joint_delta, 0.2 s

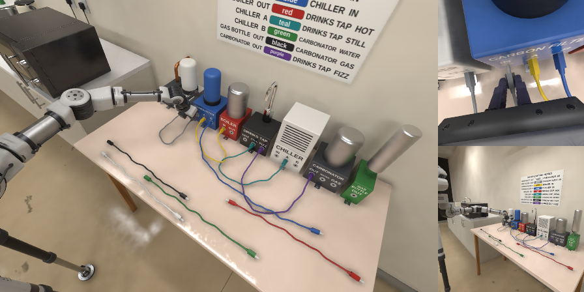R joints -20 90 104 55 -82 -57 -41, 1001 -78 58, 44 -1 -90, 1 -100 1, 18. Torso joints 670. Base. Camera 372 -656 829, 54 35 -76, 57 -82 3

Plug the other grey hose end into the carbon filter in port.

R512495496476497500514482
